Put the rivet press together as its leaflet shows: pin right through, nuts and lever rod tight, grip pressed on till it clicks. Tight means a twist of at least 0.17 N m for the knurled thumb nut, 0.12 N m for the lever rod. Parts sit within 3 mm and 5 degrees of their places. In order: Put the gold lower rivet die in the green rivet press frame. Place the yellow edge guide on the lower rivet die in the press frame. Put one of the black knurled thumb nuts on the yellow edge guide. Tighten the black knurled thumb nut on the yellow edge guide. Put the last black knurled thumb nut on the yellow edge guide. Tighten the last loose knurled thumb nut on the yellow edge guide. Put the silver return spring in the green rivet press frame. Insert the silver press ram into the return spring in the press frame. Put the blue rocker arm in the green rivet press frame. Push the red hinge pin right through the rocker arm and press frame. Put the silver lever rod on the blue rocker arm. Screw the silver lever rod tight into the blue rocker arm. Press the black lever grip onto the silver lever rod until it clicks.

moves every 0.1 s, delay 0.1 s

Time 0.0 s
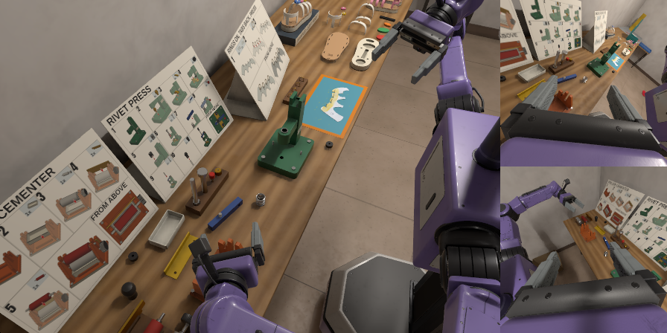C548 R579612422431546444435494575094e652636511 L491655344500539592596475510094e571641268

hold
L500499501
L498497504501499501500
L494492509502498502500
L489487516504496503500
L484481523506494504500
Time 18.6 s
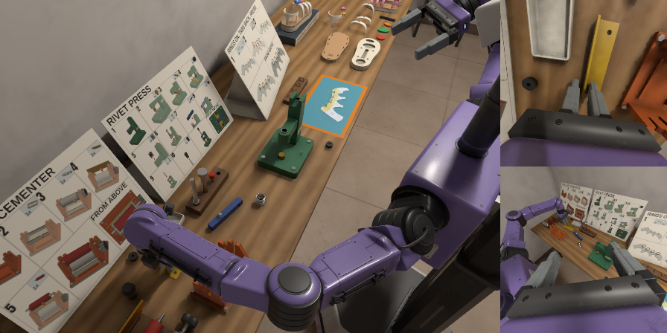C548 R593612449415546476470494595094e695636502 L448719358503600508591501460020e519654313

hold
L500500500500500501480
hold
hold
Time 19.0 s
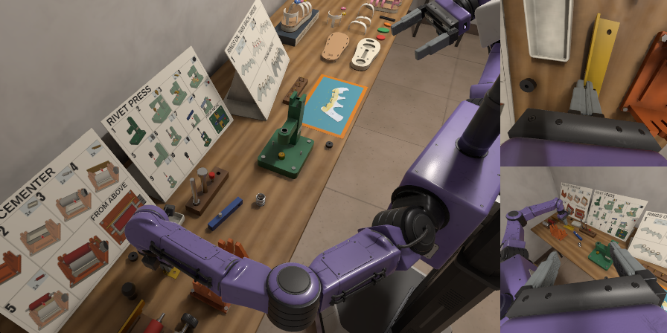C548 R593612449415546476470494595094e695635502 L448719358502600508591502460004e519654313

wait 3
L500488500
L502474502500499500500
L510461509501494500500
L520455518500489499500
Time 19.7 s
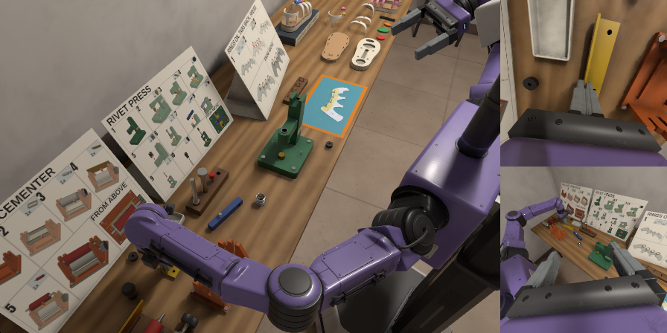C548 R592612449415546476470494595094e695636502 L448714358501600508592502460003e520653312

L530454526500483499500
L535456531500480499500
L538458534500478499500
L539460535500477499500
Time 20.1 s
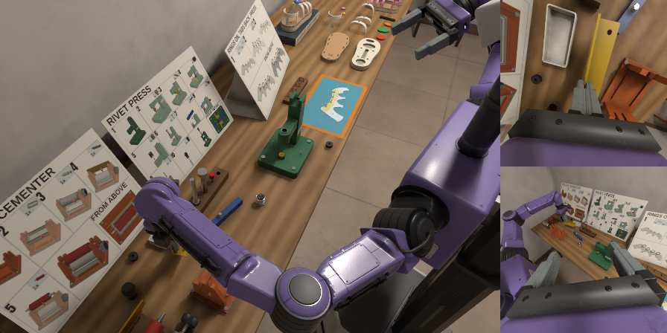C548 R593612449415546476470494595094e695635502 L458699367500600509598502479003e522652309

L541463536500477499500
L542467537500476499500e499492504
L544472539500476499500e497491507
L546478541500476499500
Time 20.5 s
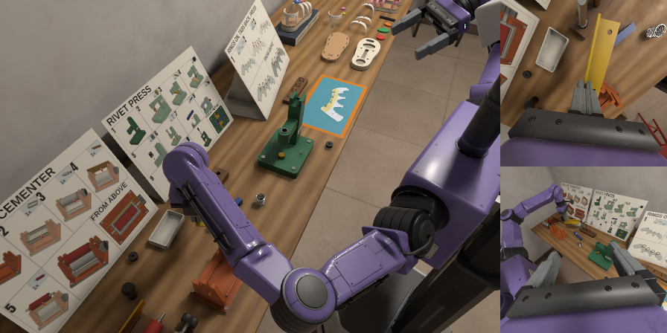C548 R593612449415546476470494595094e695635502 L472686379498600508600502507003e522649310

L547484542500477500500
L549490543500477499500
L549496543501477499500
L549501544501476499500
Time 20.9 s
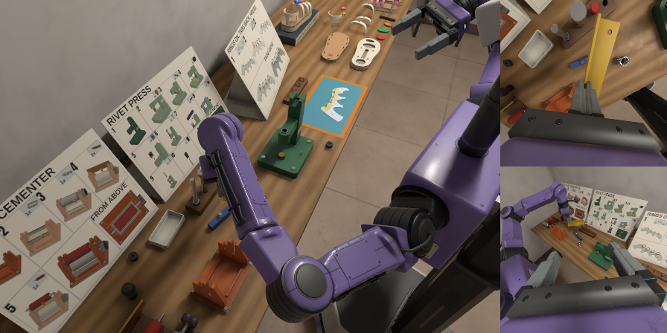C548 R593612449415546476470494595094e695635502 L488681394496600507594502534003e520644315

L548509543501476500500
L548515542501476500500
L547522541501476499500
L545527540501477499500
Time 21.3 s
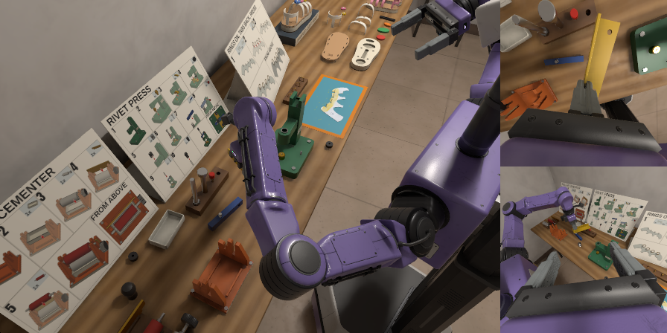C548 R593612449415546476470494595094e695635502 L504684408493600506580502559003e517640324

L543531539501477499500
L542533538501478499500
L539532536501480499500
L535528535501483500500
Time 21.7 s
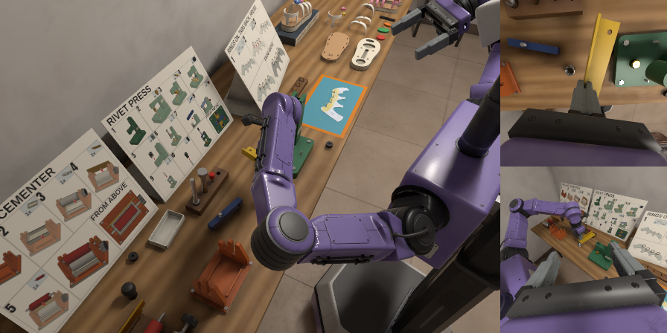C548 R593612449415546476470494595094e695635502 L519694421493600504561501579003e514638338

L530523533501487500500e494505541
L527518533501491500500
L523513533501494499500
L522510534501496499500
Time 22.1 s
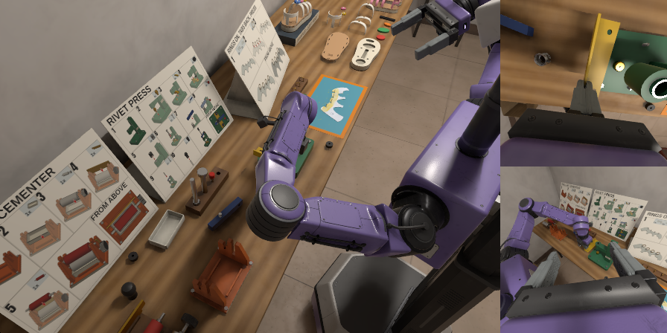C548 R593612449415546476470494595094e695636502 L529702433492600503549501587003e512639352

L520509535
L519508535
L517510532
L514511527
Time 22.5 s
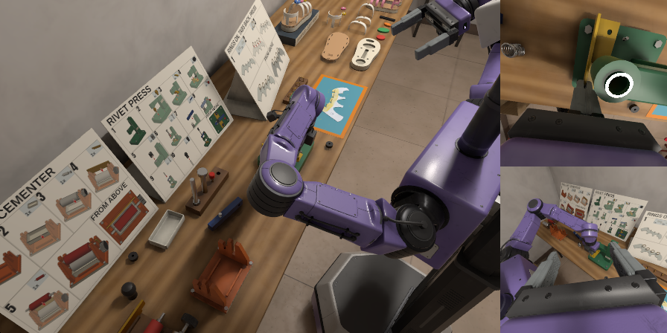C548 R593612449415546476470494595094e695636502 L536705444493600503546501589003e514640365

L509509517
L504504509
hold
hold
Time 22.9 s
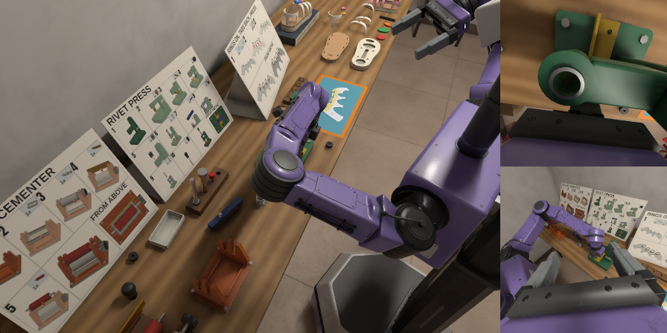C548 R593612449415546476470494595094e695636502 L539708450493600503546500589003e515641370

hold
hold
L500501500501500500500
L500503499502500499500
L499504499
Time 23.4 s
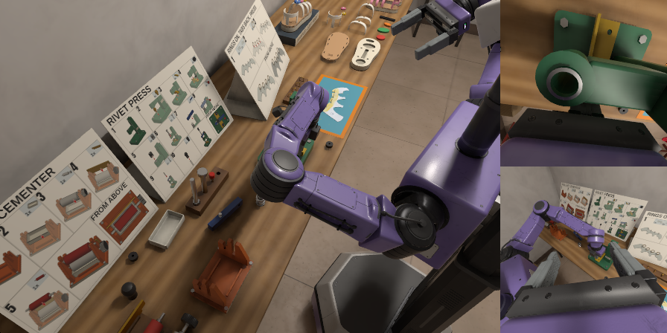C548 R593612449415546476470494595094e695636502 L539708450493600504546499589003e514641370

L499504499
L499504500
L500505500
L500506500
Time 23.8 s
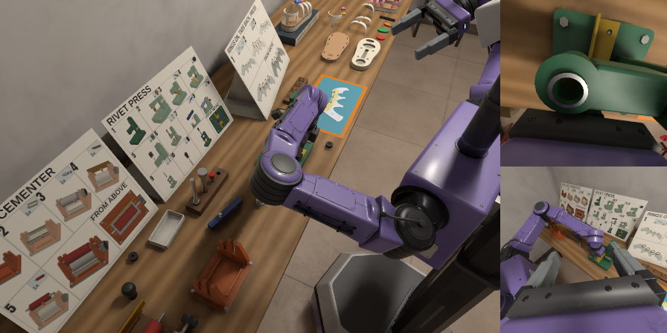C548 R593612449415546476470494595094e695636502 L539710450494600505546498589003e514642369

L500506500
L500506500
L500505500
L500505500
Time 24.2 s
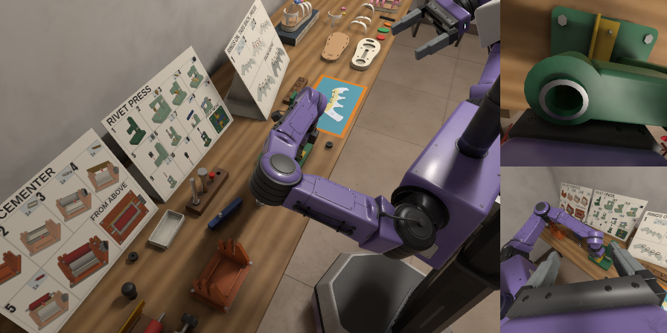C548 R593612449415546476470494595094e695636502 L539712450494600505546498589003e514643370

L500504500
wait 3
L500500500
hold
hold
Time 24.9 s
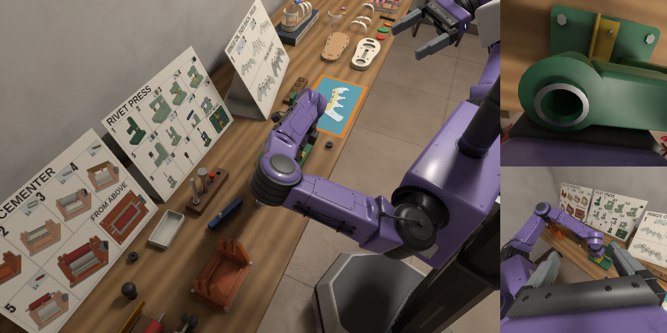C548 R593612449415546476470494595094e695636502 L539712450494600505546498589003e514643370

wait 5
L500500500500500500514
L500500500500500500511
hold
hold
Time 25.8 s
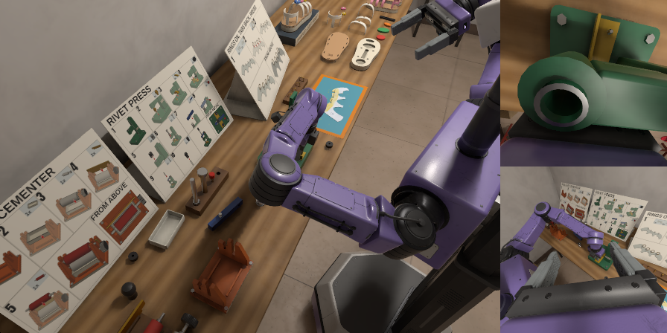C548 R593612449415546476470494595094e695636502 L539712450494600505546498589014e514643370

L500497500
L500488498
L499478495
L494469484
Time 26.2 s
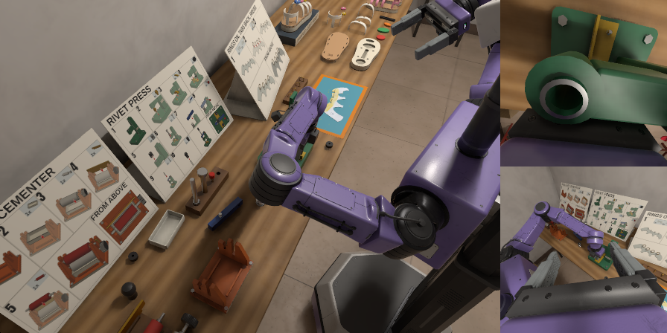C548 R593612449415546476470494595094e695636502 L539709450494600505546498589014e514642369

L487467473
L476471462501500501500
L465479456501499503500
L456488455502499505500
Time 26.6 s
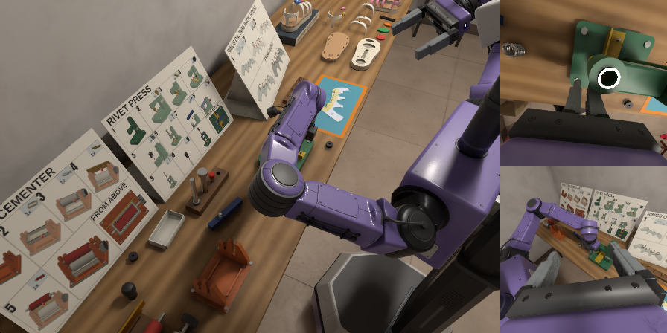C548 R593612449415546476470494595094e695636502 L532699439492600506546498589014e513638355

L450495457502500507500
L447499459503500508500
L445502461503500508527
L444503461503500508500
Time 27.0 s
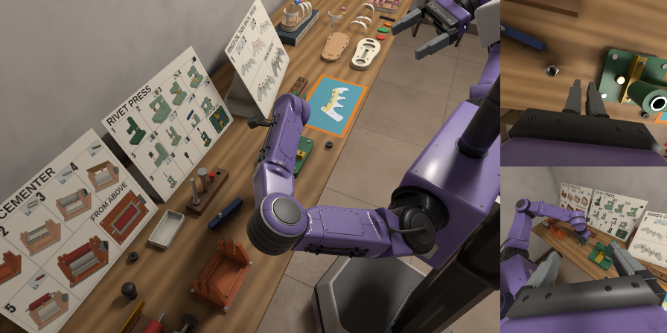C548 R593612449415546476470494595094e695636502 L514698425484598511546498589032e513641335

L444504461503500508500
L444504461503500509500
L444504462503500509500
L444503462503500509500
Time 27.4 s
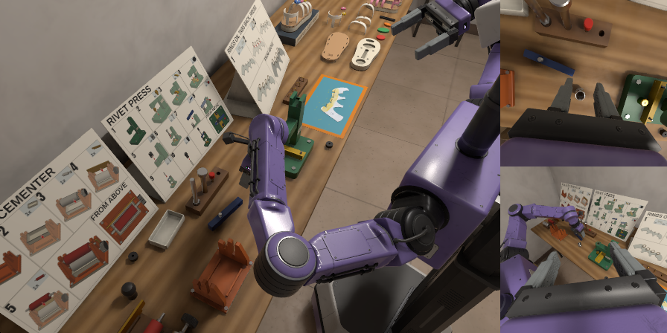C548 R593612449415546476470494595094e695636502 L495699412475596515546498589041e517647320

L444503462503499509500
L444503461504499509500
L444503461504499509500
L444503461503500509500
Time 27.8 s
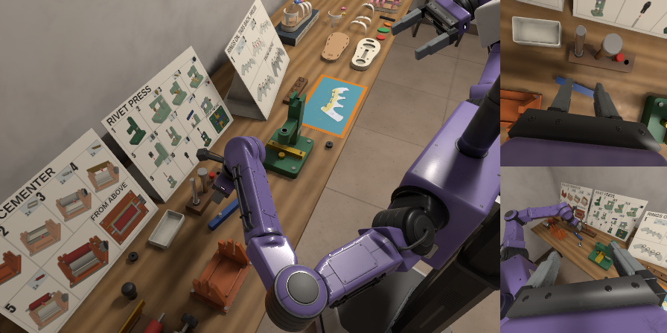C548 R593612449415546476470494595094e695636502 L476700399466592519546498589041e522655309

L444503461503500509500
L444503461503500509500
L444503461504499508500
L444502461504499509500
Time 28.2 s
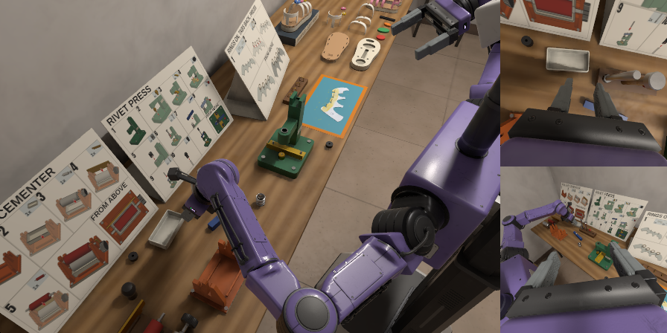C548 R593612449415546476470494595094e695636502 L457701386457587523546499589041e526661303

L444502462504500509500
L445503462503500509500
L445504463503500508500
L448509465503499508500
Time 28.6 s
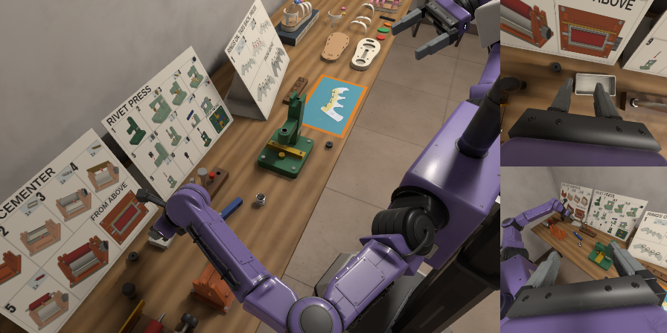C548 R593612449415546476470494595094e695636502 L438702373449582527546500589041e527662301

L453514471503499507500
L465522482502499506500
L477525493
L489520499
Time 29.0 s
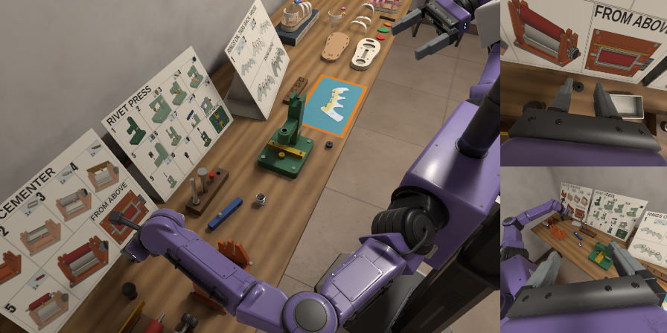C548 R593612449415546476470494595094e695636502 L424708365444578529546500589041e525661304

hold
hold
hold
L498507501
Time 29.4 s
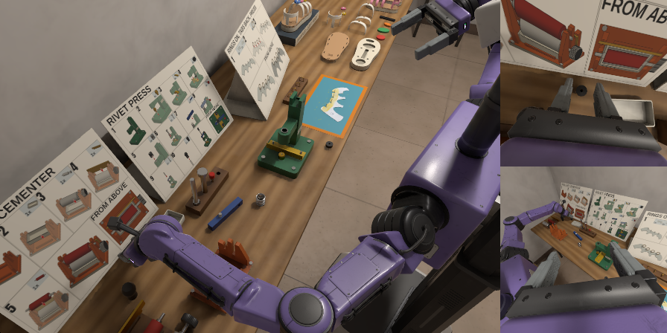C548 R593612449415546476470494595094e695636502 L423711365443577528545500589041e525661304

L496514502
L495519502
L496519502
L497513502501501500500
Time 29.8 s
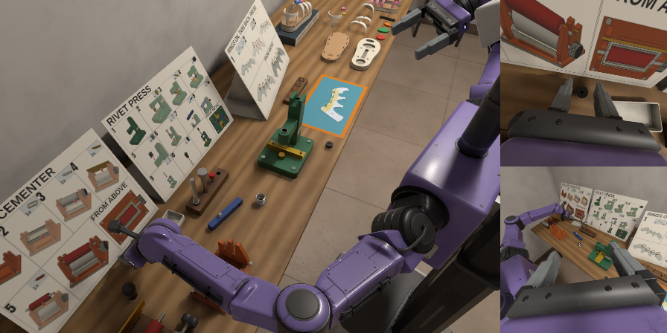C548 R593612449415546476470494595094e695636502 L422716366444577528545500589041e523660306

hold
hold
L501500500500500500472
hold
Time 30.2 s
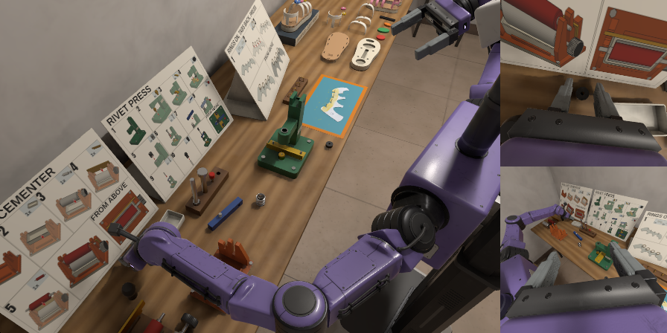C548 R593612449415546476470494595094e695636502 L421718366444577529546500589030e523660307

hold
L500499500
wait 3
L500487500
L502472500
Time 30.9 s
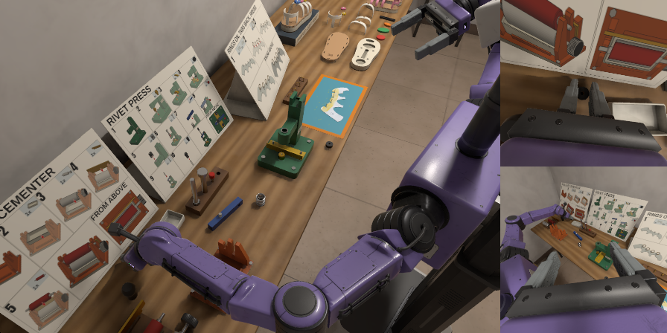C548 R593612449415546476470494595094e695636502 L421717366444577529546500589024e523660307

L507455500500502500500
L514447499500504500500
L521442498500507500500
L525440498500508499500
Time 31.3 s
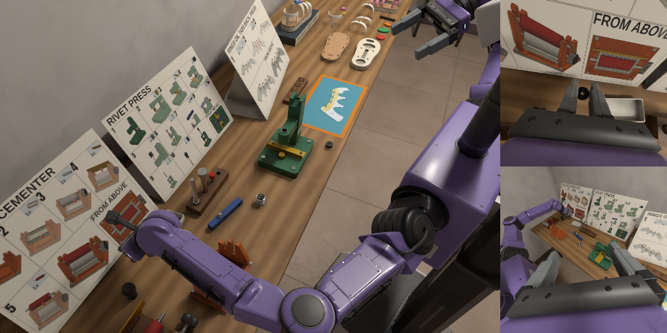C548 R593612449415546476470494595094e695636502 L425700366445577532549500587024e526661303

L528439498500509499500
L530440499499509499500
L535443503499510500500
L540448509500510500500
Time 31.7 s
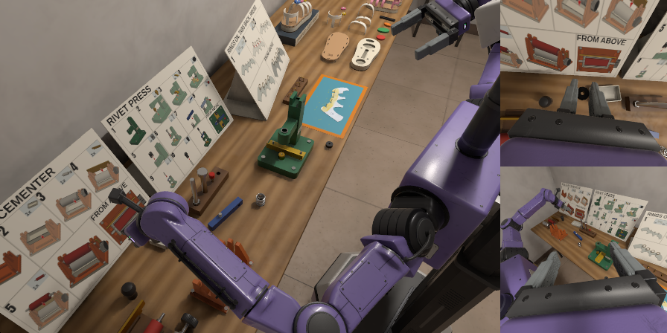C548 R593612449415546476470494595094e695636502 L435680366448577537558500581024e529663299

L547457517500510499500
L552468524500510499500
L555480531499510499500
L557489536500510499500
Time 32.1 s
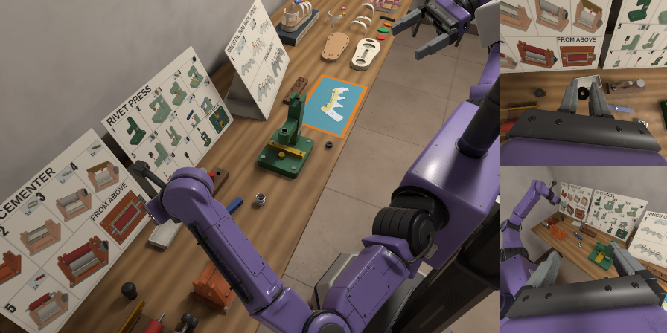C548 R593612449415546476470494595094e695636502 L452667373453577543567500574024e531665298

L557494538500510499500
L558497539500510499500
L558497539500510500500
L558497539500509500500
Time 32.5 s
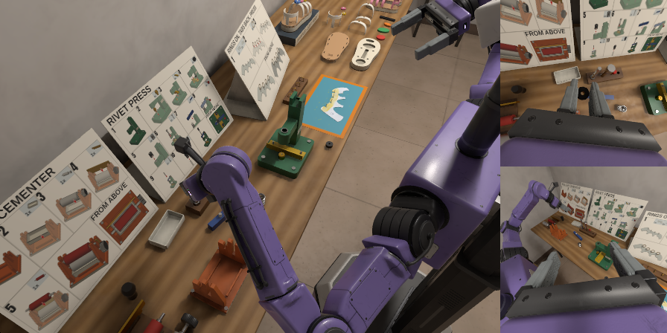C548 R593612449415546476470494595094e695636502 L472665385458577547575500566024e531666297

L558497539500509499500
L558497540500509499500
L558497540500510499500
L558498539500510499500
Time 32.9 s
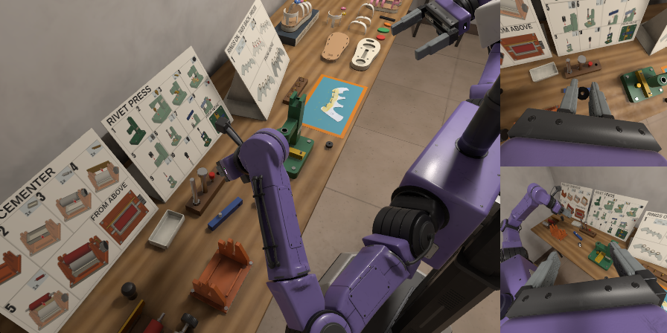C548 R593612449415546476470494595094e695636502 L492664399463577551581500558024e529661299

L558498539500510499500
L558498539500510499500
L558497539501509500500e487473520
L558497539501509500500e487470524
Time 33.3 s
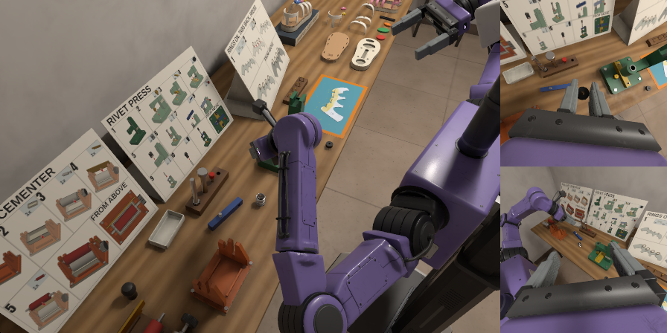C548 R593612449415546476470494595094e695636502 L511663412469578555587500549024e526652304

L558500539501510499500
L556504540500511499500
L552515541500511499500
L546527541500511499500
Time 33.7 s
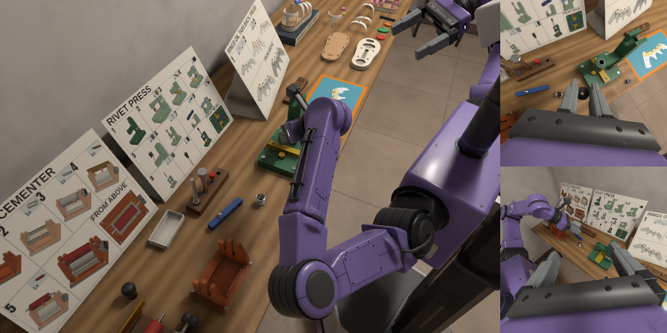C548 R593612449415546476470494595094e695636502 L530664425475578558592501539024e521641315

L536540539501511499500
L526549535501511499500
L518556532501510499500
L513559530501510500500
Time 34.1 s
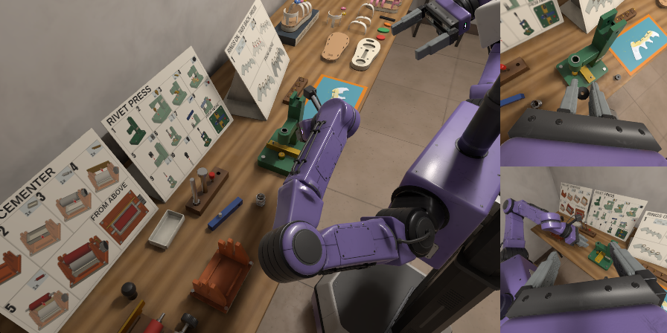C548 R593612449415546476470494595094e695636502 L540679438483578561596500527024e517637327

L510557528500509500500
L508552527500508500500
L505545526500506499500
L503538526
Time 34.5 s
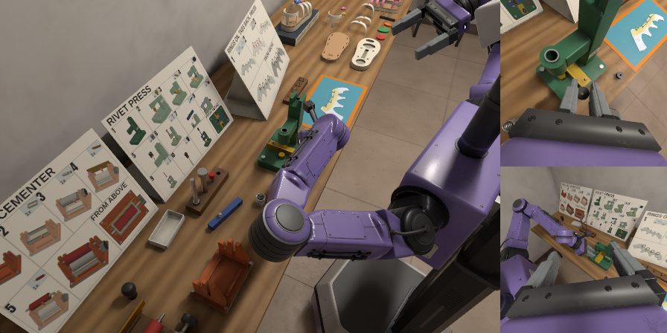C548 R593612449415546476470494595094e695636502 L543697448488578562598500518024e513640339

L500530526501502500500
L498523526501501500500
L498515519
hold
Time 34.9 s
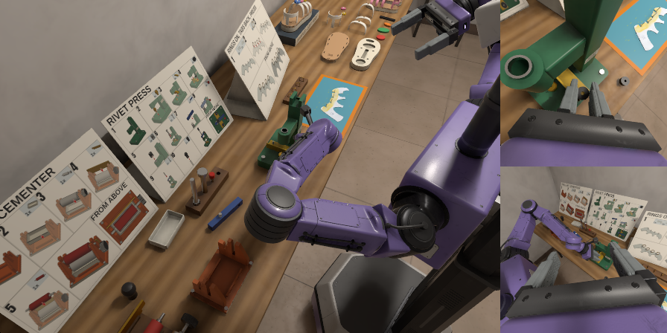C548 R593612449415546476470494595094e695636502 L543706456490578562599500516024e511642349

hold
hold
hold
L500500500497500499500
